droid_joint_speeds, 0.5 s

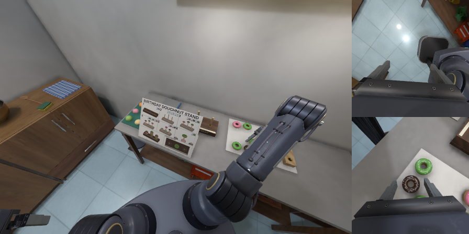R joints 54 38 -21 75 14 79 10, 248 -566 866, -4 50 -87, 100 8 0, 73. L joints -13 -43 -27 121 -38 94 -12, 141 400 1086, 0 0 -100, 0 -100 0, 110. Torso joints 520. Base. Camera 46 -21 1531, 63 -17 -75, -26 -96 0

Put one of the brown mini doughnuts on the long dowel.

[0.04, 0.14, 0.02, -0.02, 0.03, -0.11, -0.03, 0.34, 0.00, 0.00, 0.00, 0.00, 0.00, 0.00, 0.00, 0.00, 0.000, 0.000, 0.000, 0.000]
